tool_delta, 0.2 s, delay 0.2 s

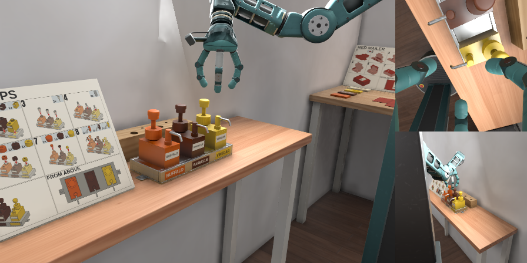R 64 173 994, 0 100 1, 6 -1 100, 69, tips 0 -43 152, 37 21 152, -37 21 152. Base. Camera 397, 1 30 95, 100 -4 0

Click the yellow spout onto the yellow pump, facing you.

done
